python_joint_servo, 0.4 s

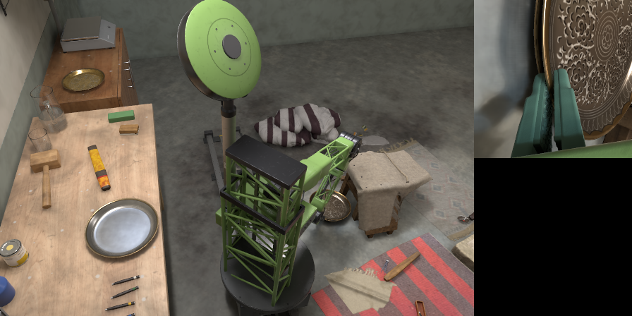R joints 2 99 122 -2 -82 -92, 623 -7 35, 66 2 -75, 75 3 66, 6. Torso joints 371. Base. Camera -909 -516 2013, 57 45 -69, 62 -78 0
arm.servo_j([0.030, 1.734, 2.129, -0.043, -1.437, -1.613])
arm.gripper.move(0.006)
torso.move(0.371)
base.move(0.000, 0.000, 0.000)

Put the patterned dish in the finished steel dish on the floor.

arm.servo_j([0.031, 1.750, 2.122, -0.046, -1.487, -1.612])
arm.gripper.move(0.000)
